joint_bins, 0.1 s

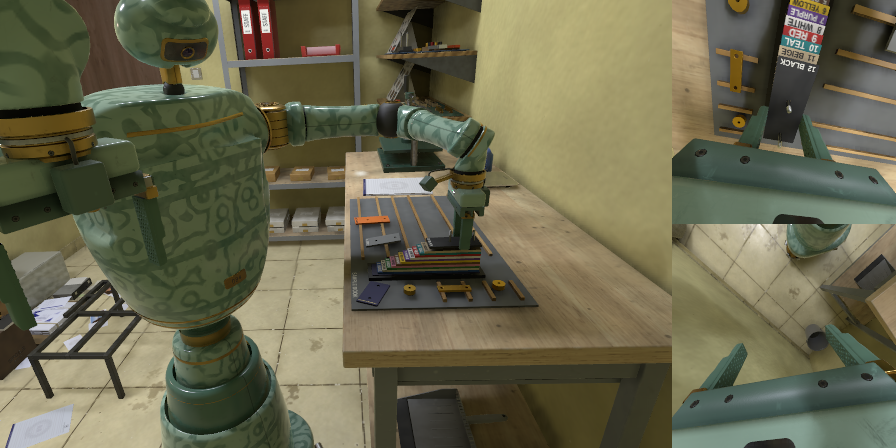R joints 134 67 -101 113 164 -135 99, 386 -334 283, 0 0 -100, 0 100 0, 110. L joints 96 49 -91 87 123 -107 104, 535 309 90, -1 0 -100, -53 85 1, 44. Torso joints 336. Base. Camera 753 -461 463, -53 75 -40, 82 56 -5

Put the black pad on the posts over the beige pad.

128 128 128 128 128 128 128 255 128 128 128 128 128 128 128 81 128 128 128 128
